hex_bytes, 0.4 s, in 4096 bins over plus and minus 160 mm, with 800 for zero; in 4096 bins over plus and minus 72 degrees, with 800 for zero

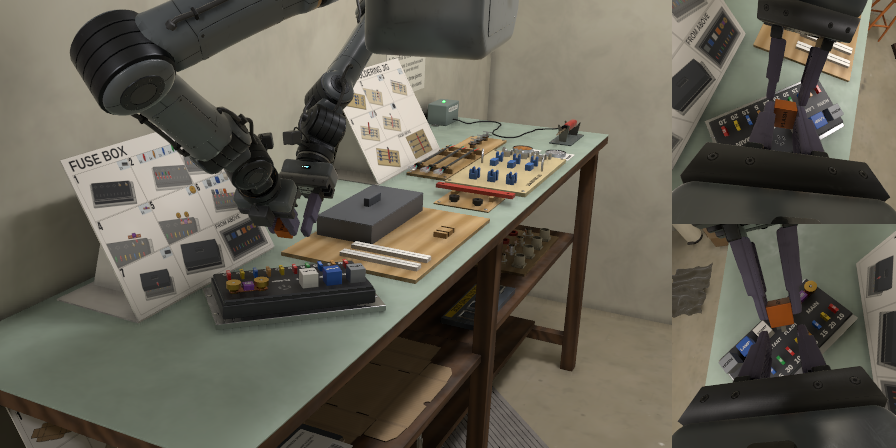R -70 514 1476, -24 72 -65, -94 0 34, 36. L -86 497 1436, 23 72 66, 95 -2 -32, 27. Base. Camera 649, 0 33 95, 100 -1 0

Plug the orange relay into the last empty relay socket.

4D47DE4AC7F86F7832B857658167E68596E34D5FFF800800800
